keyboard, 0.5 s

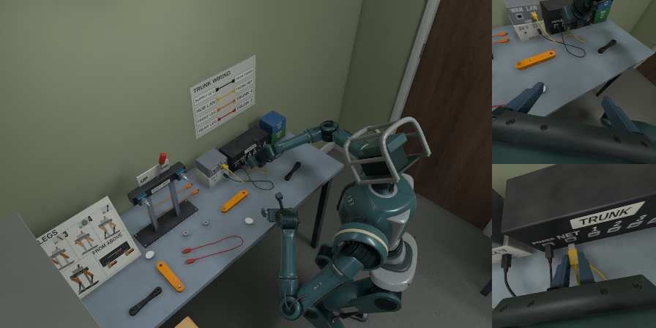R 10 1394 1426, -44 78 44, 71 0 70, 16. L 124 1297 1040, -12 64 76, 99 8 9, 110. Base. Camera 1443, 0 70 71, 100 1 0

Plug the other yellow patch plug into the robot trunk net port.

R> a12 w12 x16
